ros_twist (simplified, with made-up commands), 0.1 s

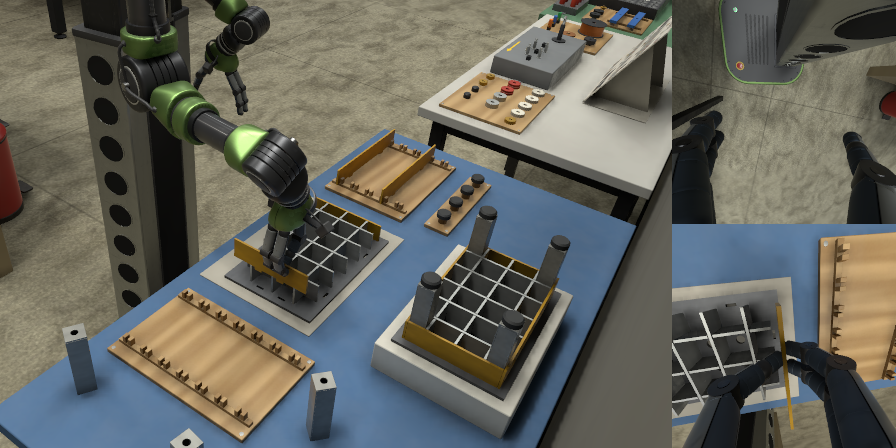R 395 -324 99, -6 -10 -99, -21 -97 11, 0, tips 0 -7 144, 12 7 146, -12 7 147. L -49 223 78, -10 0 -99, -99 5 10, 126, tips 0 75 145, 12 -74 147, -12 -74 147. Base. Camera 727 -1098 822, -24 77 -60, 93 36 9

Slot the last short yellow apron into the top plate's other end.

right_twist: {linear: {x: 0.003, y: -0.001, z: -0.101}, angular: {x: 0.00, y: 0.00, z: 0.00}}
right_gripper: {position: 0.000}
right_thumb: {thumb_x: 0.000, thumb_y: 0.000, thumb_z: 0.000}
right_index: {index_x: 0.000, index_y: 0.000, index_z: 0.000}
right_middle: {middle_x: 0.000, middle_y: 0.000, middle_z: 0.000}
left_twist: {linear: {x: 0.000, y: 0.000, z: 0.000}, angular: {x: 0.00, y: 0.00, z: 0.00}}
left_gripper: {position: 0.126}
left_thumb: {thumb_x: 0.000, thumb_y: 0.000, thumb_z: 0.000}
left_index: {index_x: 0.000, index_y: 0.000, index_z: 0.000}
left_middle: {middle_x: 0.000, middle_y: 0.000, middle_z: 0.000}
cmd_vel: {linear: {x: 0.000, y: 0.000}, angular: {z: 0.00}}
